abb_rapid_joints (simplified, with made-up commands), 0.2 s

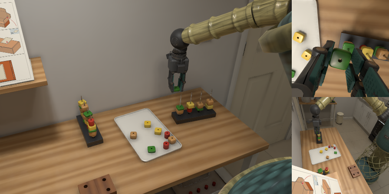R joints 130 34 25 84 -48 -61 39, 845 -383 195, 1 0 -100, -33 -94 -1, 32. Torso joints 681. Base. Camera 30 260 814, 72 -42 -55, -50 -86 1
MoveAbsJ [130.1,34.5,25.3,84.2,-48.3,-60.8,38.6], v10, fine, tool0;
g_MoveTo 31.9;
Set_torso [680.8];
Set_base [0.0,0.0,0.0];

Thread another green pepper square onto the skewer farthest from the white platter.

MoveAbsJ [131.7,38.5,23.6,84.1,-49.9,-62.2,33.4], v300, fine, tool0;
g_MoveTo 30.2;
